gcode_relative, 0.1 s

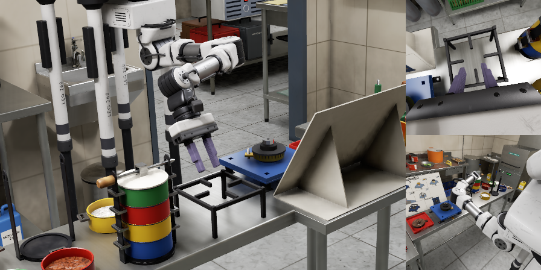R 830 -411 128, 54 -9 -84, -16 -99 1, 36. Camera 1888 -1534 760, -65 68 -34, 74 67 -5

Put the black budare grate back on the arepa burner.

G91 G1 X-0.5 Y-0.2 Z-3.6
